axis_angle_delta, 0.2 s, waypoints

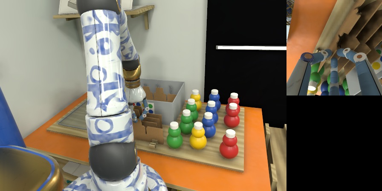R 424 126 126, 0 0 -100, 100 1 0, 15, tips 0 -15 147, 14 8 147, -13 8 147. Base. Camera -252 -242 617, 80 39 -45, 39 -92 -9

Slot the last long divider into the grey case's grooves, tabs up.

position: 0.1 -0.1 -1.2; rotation: 0.37 -0.92 0.12 0.1; gripper: 0.6; thumb: 0.0 0.5 0.0; index: -0.4 -0.2 0.0; middle: 0.5 -0.3 0.0
base: 0.0 0.0 0.0
